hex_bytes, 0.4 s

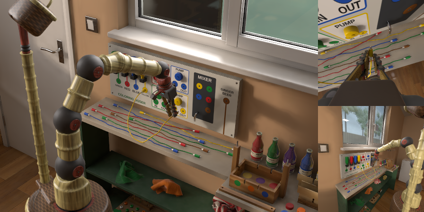R 74 1196 2007, 23 95 20, 64 1 -77, 13. Base. Camera 1346, 0 50 87, 100 0 0

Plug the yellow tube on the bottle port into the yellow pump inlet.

7DD55E9CF8DE89250FEA5800800800
